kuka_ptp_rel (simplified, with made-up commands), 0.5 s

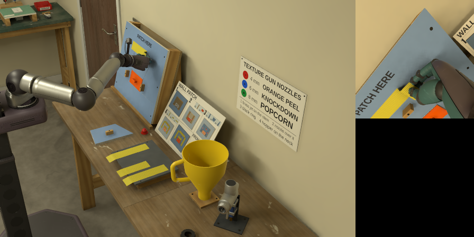R joints 54 91 95 97 49 -35 -41, 722 60 348, 52 82 -24, 77 -57 -28, 0, tips 15 41 124, 23 52 126, 6 53 124, -10 43 56, -22 42 51. Torso joints 836. Base. Camera -215 -1934 1334, 42 74 -53, 87 -49 1

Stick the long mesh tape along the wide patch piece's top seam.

PTP_REL {A1 1.11, A2 -0.80, A3 -0.30, A4 -0.30, A5 2.25, A6 1.05, A7 -1.87}
SET_torso({t1 -1.3})
